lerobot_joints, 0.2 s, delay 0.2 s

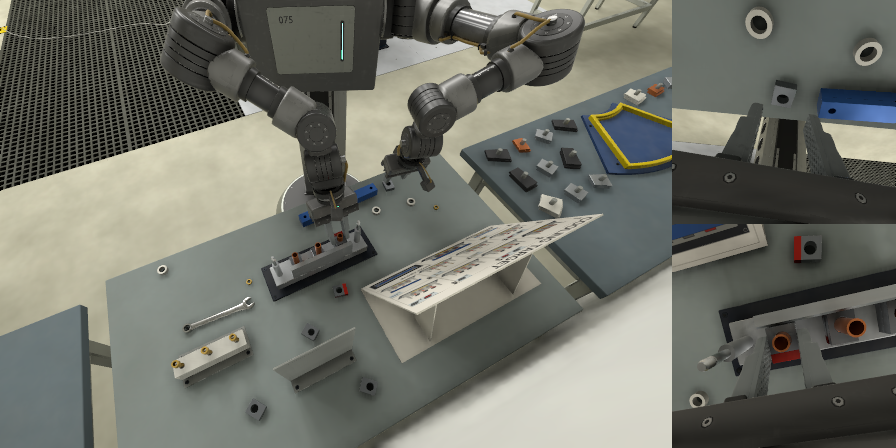R joints 109 -8 -124 85 -48 2 -19, 584 52 82, 31 14 -94, 41 -91 0, 27. L joints 105 35 -115 119 -67 22 7, 390 221 77, -33 -9 -94, 26 -97 0, 42. Torso joints 695. Base. Camera 961 40 741, -53 1 -85, 3 100 -1
{"right_j1.pos": 108.6, "right_j2.pos": -7.7, "right_j3.pos": -123.9, "right_j4.pos": 85.1, "right_j5.pos": -48.0, "right_j6.pos": 2.3, "right_j7.pos": -18.6, "right_grip.pos": 25, "left_j1.pos": 104.6, "left_j2.pos": 34.5, "left_j3.pos": -115.4, "left_j4.pos": 118.8, "left_j5.pos": -67.0, "left_j6.pos": 22.4, "left_j7.pos": 7.4, "left_grip.pos": 39, "t1.pos": 695.3, "forward.pos": 0.0, "left.pos": 0.0, "turn_left.pos": 0.0}

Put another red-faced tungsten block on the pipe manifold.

{"right_j1.pos": 107.4, "right_j2.pos": -7.8, "right_j3.pos": -124.4, "right_j4.pos": 84.9, "right_j5.pos": -47.6, "right_j6.pos": 1.3, "right_j7.pos": -18.8, "right_grip.pos": 0, "left_j1.pos": 104.6, "left_j2.pos": 34.5, "left_j3.pos": -115.4, "left_j4.pos": 118.8, "left_j5.pos": -67.0, "left_j6.pos": 22.4, "left_j7.pos": 7.4, "left_grip.pos": 39, "t1.pos": 695.4, "forward.pos": 0.0, "left.pos": 0.0, "turn_left.pos": 0.0}
